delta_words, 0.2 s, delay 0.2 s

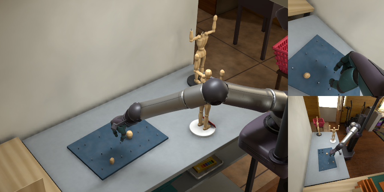R -108 1382 1495, 1 100 1, -66 0 75, 12, tips 15 27 124, 15 67 126, 6 43 74, -10 40 66, -21 39 59. Base. Camera 1517, 0 61 79, 100 0 0

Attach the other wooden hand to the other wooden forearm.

R left 35 down 62 near 49 ccw 1 open 1t500501500i500500500m500500500r500500500l500500500 B500500500
